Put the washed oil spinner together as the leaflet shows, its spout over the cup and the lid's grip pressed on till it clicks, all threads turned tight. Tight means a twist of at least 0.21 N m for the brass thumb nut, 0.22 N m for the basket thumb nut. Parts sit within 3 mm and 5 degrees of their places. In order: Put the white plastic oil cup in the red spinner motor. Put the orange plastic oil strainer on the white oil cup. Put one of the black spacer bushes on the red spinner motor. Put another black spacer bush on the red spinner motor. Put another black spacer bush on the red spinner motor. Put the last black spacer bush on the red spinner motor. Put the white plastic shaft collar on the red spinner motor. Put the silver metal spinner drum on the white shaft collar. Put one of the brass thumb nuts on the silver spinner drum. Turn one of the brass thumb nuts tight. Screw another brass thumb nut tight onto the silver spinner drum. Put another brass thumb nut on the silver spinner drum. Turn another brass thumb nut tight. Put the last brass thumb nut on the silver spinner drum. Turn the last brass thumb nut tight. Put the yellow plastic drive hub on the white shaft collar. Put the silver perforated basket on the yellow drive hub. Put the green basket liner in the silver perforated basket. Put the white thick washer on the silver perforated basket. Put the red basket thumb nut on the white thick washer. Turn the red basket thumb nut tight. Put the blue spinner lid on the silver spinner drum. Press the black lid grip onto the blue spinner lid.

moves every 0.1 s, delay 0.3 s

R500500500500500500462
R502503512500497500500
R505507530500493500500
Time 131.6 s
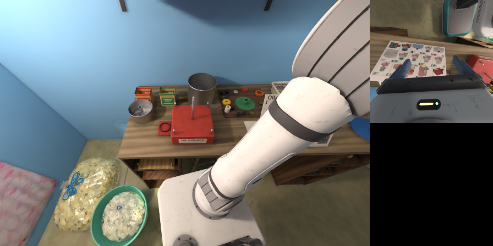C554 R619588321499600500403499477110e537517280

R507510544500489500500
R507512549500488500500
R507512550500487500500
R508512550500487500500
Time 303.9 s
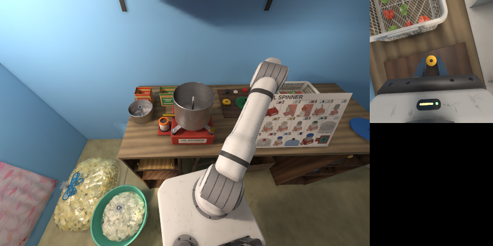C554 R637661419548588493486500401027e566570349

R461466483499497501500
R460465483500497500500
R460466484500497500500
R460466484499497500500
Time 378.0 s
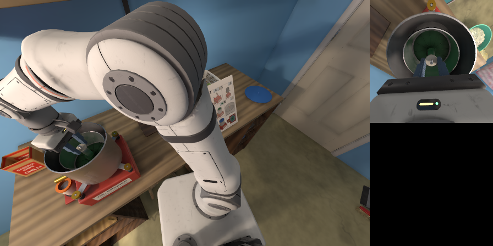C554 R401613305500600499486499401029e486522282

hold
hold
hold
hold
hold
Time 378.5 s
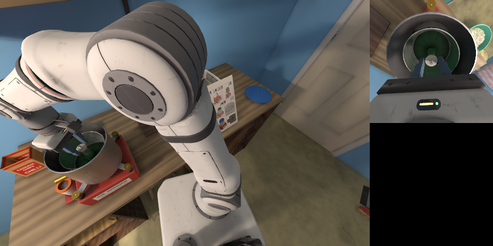C554 R401613305500600499486499401041e486522282

R501489502
R503471506
R509464518
R516474535
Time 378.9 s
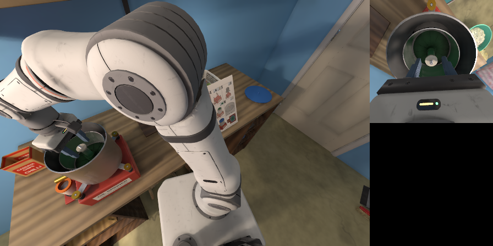C554 R401613305500600499486499401053e486522282

R520487547
R521496551
R521501551501499499500
R520505552501499498500
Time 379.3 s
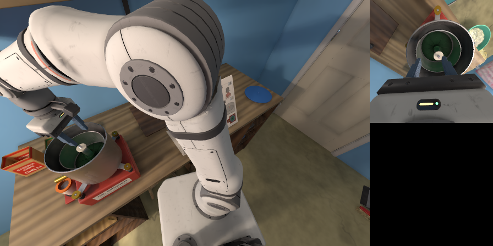C554 R405601313500600499486499401053e490521283

R520510552500496497500
R519513551500493495500
R518516550501491493500
R517519550501490493500
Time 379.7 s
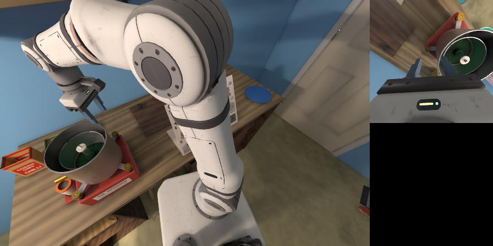C554 R414601335501600499487499401053e492521289

R516522550501490493500
R515524550501491493500
R514526548501491493500
R513528547502490493500
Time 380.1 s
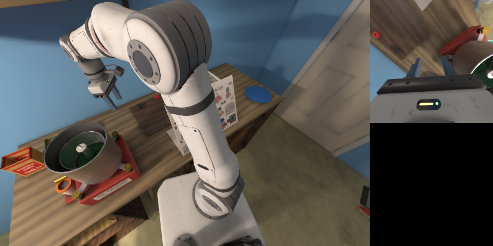C554 R422608356509600499500499400053e487525300

R512528547502490493500
R512528547502490493500
R512529547502490493500
R512529547503490493500
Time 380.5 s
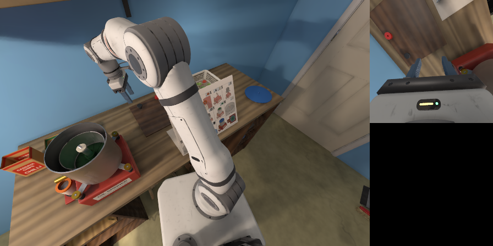C554 R429619377519598502514499401053e481533313

R512529547503490494500
R511528547503490494500
R511528548504490494500
R511529548504490494500
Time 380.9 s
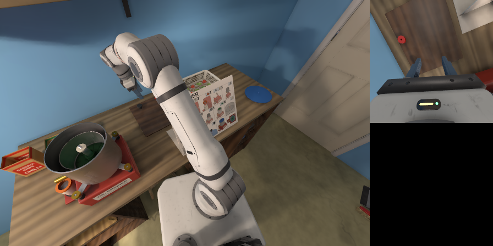C554 R435631398528596508529499404053e475545326

R511529547504490494500
R511530546504490494500
R508530539504491495500
R505530528504493496500
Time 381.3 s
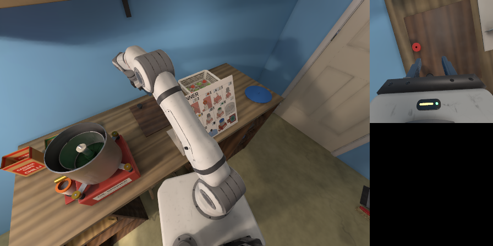C554 R440644418535592516543499410053e472559338

R502522515503496498500
R500510505
hold
hold
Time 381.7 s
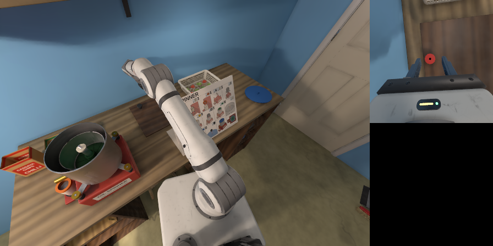C554 R445657435540588525554499416053e470574347

hold
hold
R500512500
R501524500
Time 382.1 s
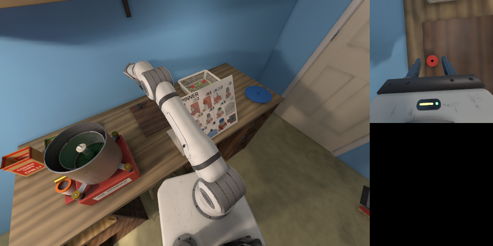C554 R445660436540588526555500416053e470575348

R501528500
R501522500
R500512500
hold
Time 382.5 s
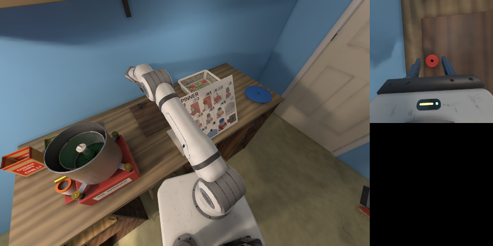C554 R445667436540588526555500416053e469578349

hold
hold
hold
R500500499500500499477
hold
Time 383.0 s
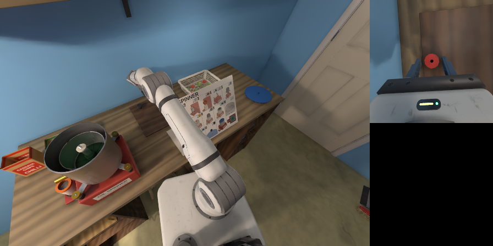C554 R445671436540588526555500416053e469581350

hold
hold
hold
R500499500
R500497500
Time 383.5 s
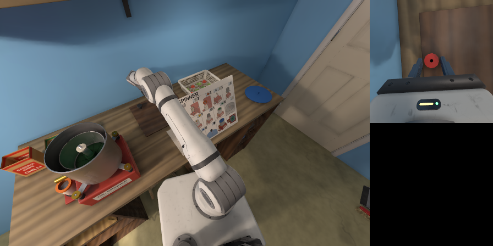C554 R445671436541587526555500416042e468581350

R500483500500500500493
R500468499500499500504
R500456497
R498450493
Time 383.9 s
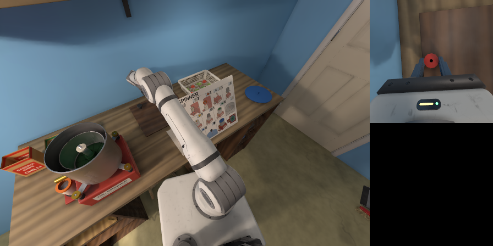C554 R445671436541587526555500416036e468581350

R495451484
R492455474
R488463465500499500500
R486470459
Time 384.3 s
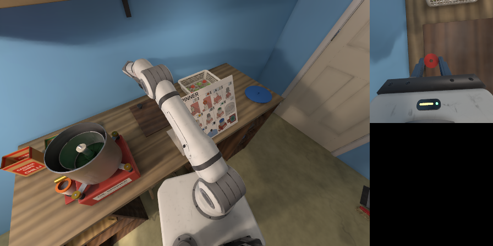C554 R444654435540588527556500417036e470571346

R485476456
R484479454499500500500
R484480453499499500500
R484480453
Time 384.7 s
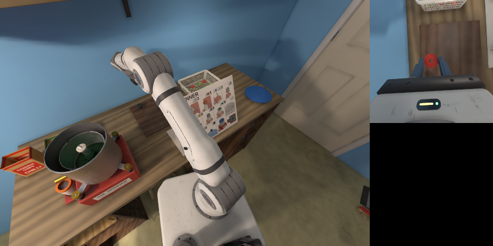C554 R439637421540587528556501417036e471556336

R484479453
R484480454
R484480454499499500500
R484480453
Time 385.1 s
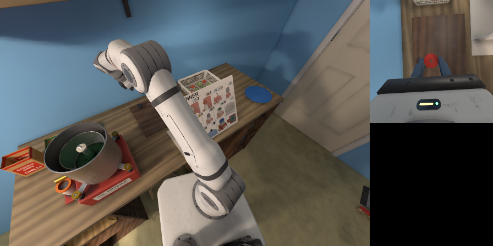C554 R432628401539588528557500418036e471545323

R484480453
R484480454
R484480454
R484479453500499500500
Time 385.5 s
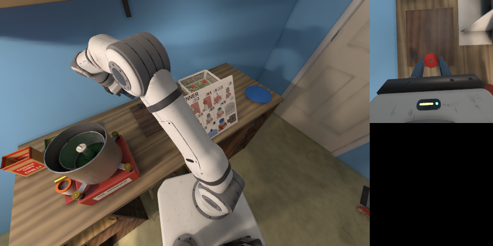C554 R425620381539588528558500419036e471537311

R484479453
R485480453
R484480454499499500500
R484480454
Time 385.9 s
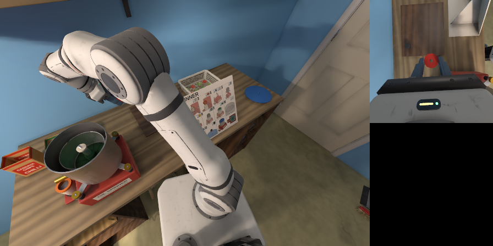C554 R418611361539588528559500419036e472532300

R484480454
R484480454
R484480453
R484480453499499500500
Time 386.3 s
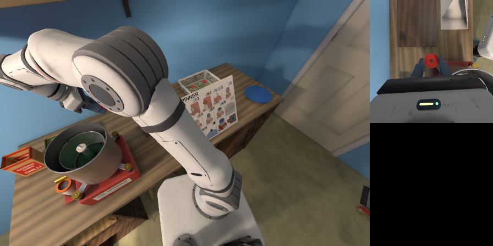C554 R410602341539588529560500420036e473530291

R484482453
R484487454
R485504457500500500500
R488521464500499500500
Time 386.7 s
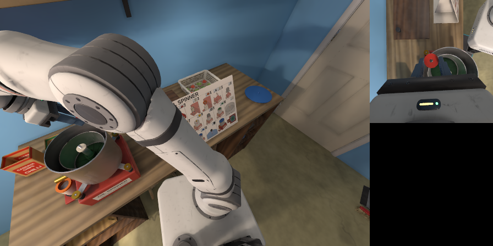C554 R403593321538588529561499420036e471530284

R492530478
R497530491
R499519498
R500506500
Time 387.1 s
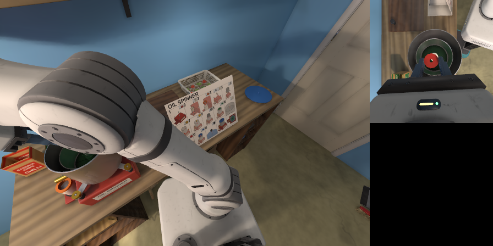C554 R397594303538588529561500421036e466532277

hold
hold
hold
hold
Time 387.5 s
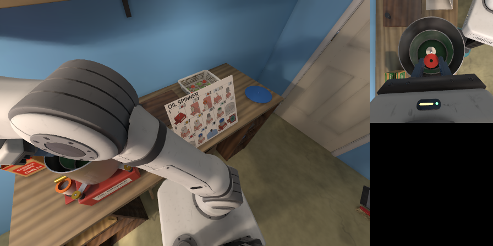C554 R396603300538588529561499421036e464533276

hold
R507501506
R513502511
R515502512
R512502509
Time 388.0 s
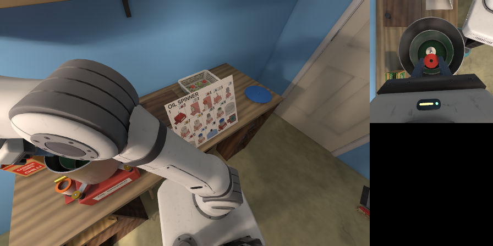C554 R396602300538588529561499421036e465533276

R506504505
R502506502
R500507500
R500507500
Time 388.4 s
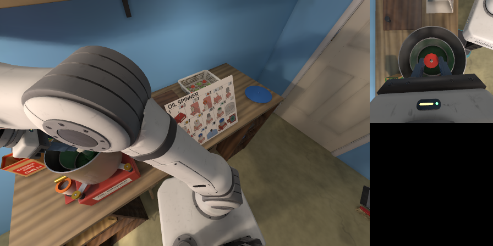C554 R402604305538588529561499421036e469530278

R500507500
R500509500
hold
R500502501
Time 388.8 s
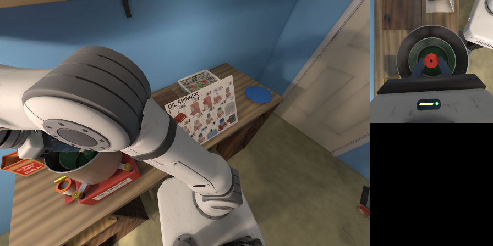C554 R402606305538588529561499421036e469530278

R500501501
hold
hold
R500501501500500500510
hold
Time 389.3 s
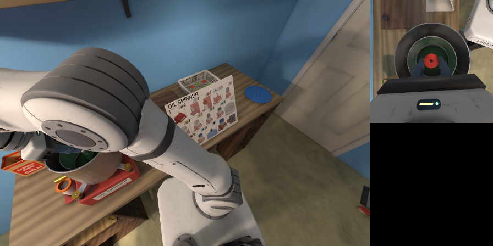C554 R402608305538588529561499421036e468531278

R500502501
R501502500
R497502497
R488501493500500500492
R487501490
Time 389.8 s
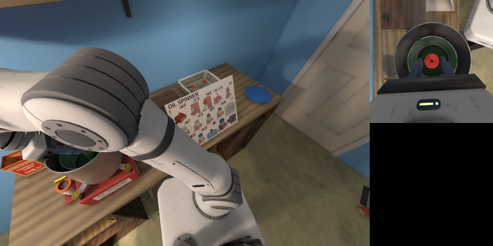C554 R402609305538588529561499421046e468531278

R495501491
R510499501
R525499516
R526499521
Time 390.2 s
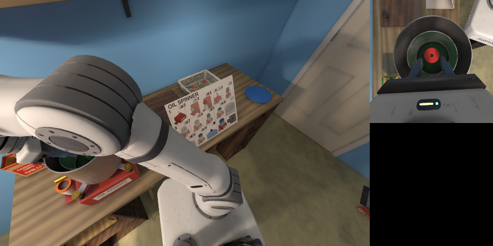C554 R398610303539588529561499421046e465533277

R514499514
R492500500500500500500
R474501485
R474500480
